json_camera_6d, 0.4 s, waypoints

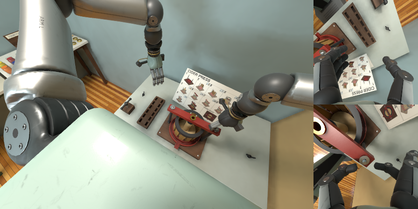R 320 115 538, 5 53 85, 97 -22 8, 36, tips 0 -28 129, 23 98 133, 0 26 131, -23 100 131. L -11 -168 631, 1 53 85, -34 -79 50, 87, tips 0 53 145, 23 -52 147, 0 -52 147, -23 -52 147. Base. Camera 800, 0 -53 -85
{"right": {"position": [0.320, 0.115, 0.538], "rotation": [-0.231, -0.820, 0.523, 0.972, -0.221, 0.083], "gripper": 0.036, "thumb": [0.000, -0.028, 0.129], "index": [0.023, 0.098, 0.133], "middle": [0.000, 0.026, 0.131], "ring": [-0.023, 0.100, 0.131]}, "left": {"position": [-0.011, -0.168, 0.631], "rotation": [-0.939, 0.298, -0.170, -0.343, -0.794, 0.502], "gripper": 0.087, "thumb": [0.000, 0.053, 0.145], "index": [0.023, -0.052, 0.147], "middle": [0.000, -0.052, 0.147], "ring": [-0.023, -0.052, 0.147]}, "base": [0.000, 0.000, 0.000]}

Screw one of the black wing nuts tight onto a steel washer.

{"right": {"position": [0.368, 0.092, 0.485], "rotation": [-0.232, -0.821, 0.521, 0.972, -0.211, 0.100], "gripper": 0.036, "thumb": [0.000, -0.028, 0.129], "index": [0.023, 0.102, 0.130], "middle": [0.000, 0.026, 0.131], "ring": [-0.023, 0.103, 0.129]}, "left": {"position": [-0.063, -0.175, 0.728], "rotation": [-0.792, 0.524, -0.312, -0.610, -0.670, 0.423], "gripper": 0.061, "thumb": [0.000, 0.043, 0.145], "index": [0.023, -0.033, 0.147], "middle": [0.000, -0.034, 0.147], "ring": [-0.023, -0.035, 0.147]}, "base": [0.000, 0.000, 0.000]}
